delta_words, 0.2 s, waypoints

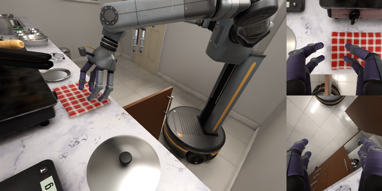R -2 246 953, 0 100 0, -5 0 -100, 151, tips 22 -87 176, 22 87 176, -22 87 176, -22 -87 176. L -167 310 442, -32 90 -28, -66 0 75, 62, tips 22 41 176, 22 -40 175, -22 -40 175, -22 40 176. Camera 1210, 7 56 82, 99 -12 0

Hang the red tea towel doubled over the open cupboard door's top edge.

R left 1 L left 17 down 14 near 8 tipaway 1 tipright 1 open 1t500500500i500500500m500500500r500501500
